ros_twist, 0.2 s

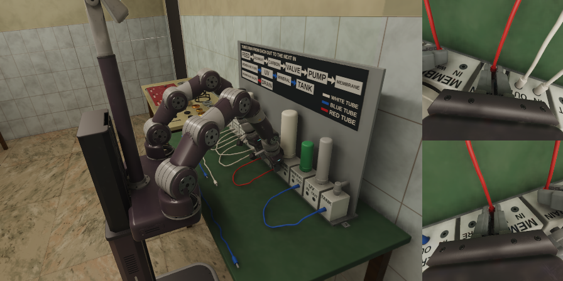R 553 32 58, 30 22 -93, 0 97 23, 13. L 552 152 58, 30 -22 -93, 0 97 -23, 13. Base. Camera -20 -866 759, 26 85 -46, 94 -33 -9

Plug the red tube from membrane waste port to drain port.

right_twist: {linear: {x: 0.005, y: -0.003, z: 0.002}, angular: {x: 0.01, y: -0.01, z: 0.01}}
right_gripper: {position: 0.028}
left_twist: {linear: {x: 0.000, y: -0.003, z: 0.002}, angular: {x: 0.00, y: -0.01, z: 0.00}}
left_gripper: {position: 0.028}
cmd_vel: {linear: {x: -0.004, y: -0.001}, angular: {z: 0.00}}
